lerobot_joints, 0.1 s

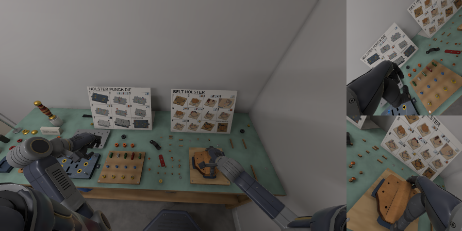R joints 91 36 -127 105 4 -52 48, 407 -180 65, 0 5 -100, 100 2 0, 96, tips 16 -22 118, 21 116 119, 4 114 122, -12 109 120, -28 107 101. L joints 67 12 -20 118 36 -103 -41, 363 368 229, 0 0 -100, -98 19 0, 11, tips 17 -29 106, 17 -65 108, 6 -44 74, -10 -40 66, -22 -39 59. Torso joints 729. Base. Head 3 48. Camera 111 4 769, 67 3 -74, 5 -100 0
{"right_j1.pos": 90.9, "right_j2.pos": 36.4, "right_j3.pos": -126.7, "right_j4.pos": 104.9, "right_j5.pos": 4.1, "right_j6.pos": -52.4, "right_j7.pos": 47.7, "right_grip.pos": 100, "right_thumb_x.pos": 15.6, "right_thumb_y.pos": -22.2, "right_thumb_z.pos": 117.9, "right_index_x.pos": 21.3, "right_index_y.pos": 115.6, "right_index_z.pos": 118.8, "right_middle_x.pos": 4.1, "right_middle_y.pos": 113.6, "right_middle_z.pos": 121.7, "right_ring_x.pos": -11.7, "right_ring_y.pos": 109.0, "right_ring_z.pos": 120.1, "right_little_x.pos": -28.4, "right_little_y.pos": 106.5, "right_little_z.pos": 100.9, "left_j1.pos": 66.8, "left_j2.pos": 12.1, "left_j3.pos": -20.1, "left_j4.pos": 117.6, "left_j5.pos": 36.0, "left_j6.pos": -103.2, "left_j7.pos": -40.5, "left_grip.pos": 11, "left_thumb_x.pos": 17.0, "left_thumb_y.pos": -28.6, "left_thumb_z.pos": 106.4, "left_index_x.pos": 17.4, "left_index_y.pos": -65.4, "left_index_z.pos": 107.9, "left_middle_x.pos": 6.3, "left_middle_y.pos": -43.6, "left_middle_z.pos": 73.7, "left_ring_x.pos": -10.1, "left_ring_y.pos": -40.0, "left_ring_z.pos": 65.9, "left_little_x.pos": -21.6, "left_little_y.pos": -39.3, "left_little_z.pos": 59.3, "t1.pos": 729.2, "forward.pos": 0.0, "left.pos": 0.0, "turn_left.pos": 0.0, "pan.pos": 3.0, "tilt.pos": 48.0}

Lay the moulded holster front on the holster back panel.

{"right_j1.pos": 90.8, "right_j2.pos": 36.4, "right_j3.pos": -126.6, "right_j4.pos": 104.5, "right_j5.pos": 4.2, "right_j6.pos": -52.0, "right_j7.pos": 47.6, "right_grip.pos": 100, "right_thumb_x.pos": 14.6, "right_thumb_y.pos": -15.8, "right_thumb_z.pos": 120.0, "right_index_x.pos": 20.5, "right_index_y.pos": 103.4, "right_index_z.pos": 123.3, "right_middle_x.pos": 4.4, "right_middle_y.pos": 107.7, "right_middle_z.pos": 122.7, "right_ring_x.pos": -11.7, "right_ring_y.pos": 109.0, "right_ring_z.pos": 121.1, "right_little_x.pos": -28.3, "right_little_y.pos": 106.6, "right_little_z.pos": 101.0, "left_j1.pos": 66.8, "left_j2.pos": 12.1, "left_j3.pos": -20.1, "left_j4.pos": 117.6, "left_j5.pos": 35.9, "left_j6.pos": -103.2, "left_j7.pos": -40.5, "left_grip.pos": 11, "left_thumb_x.pos": 17.0, "left_thumb_y.pos": -28.7, "left_thumb_z.pos": 106.4, "left_index_x.pos": 17.4, "left_index_y.pos": -65.3, "left_index_z.pos": 107.9, "left_middle_x.pos": 6.3, "left_middle_y.pos": -43.7, "left_middle_z.pos": 73.6, "left_ring_x.pos": -10.1, "left_ring_y.pos": -40.7, "left_ring_z.pos": 65.1, "left_little_x.pos": -21.1, "left_little_y.pos": -39.4, "left_little_z.pos": 59.1, "t1.pos": 729.2, "forward.pos": 0.0, "left.pos": -0.2, "turn_left.pos": 0.0, "pan.pos": 3.1, "tilt.pos": 48.0}
